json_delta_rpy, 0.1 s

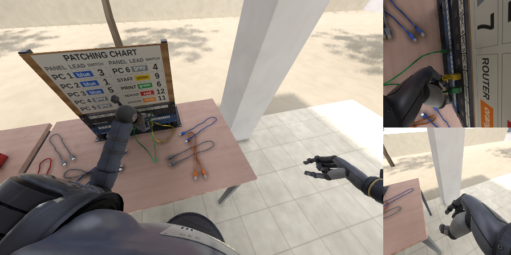R 449 -336 992, 9 64 -77, 99 -14 0, 17, tips 15 25 124, 15 69 126, 6 43 74, -10 40 66, -22 39 60. L 524 394 961, 88 -18 -43, 30 -49 82, 3, tips 15 -33 124, 16 -58 125, 6 -44 74, -10 -40 66, -21 -39 59. Base. Head 18 50. Camera 124 24 1460, 61 20 -76, 31 -95 0

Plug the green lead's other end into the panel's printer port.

{"left": {"grip": 0.00, "middle": {"middle_x": 0.0, "middle_y": 0.0, "middle_z": -1.2}, "ring": {"ring_x": 0.0, "ring_y": 0.0, "ring_z": -1.2}}}
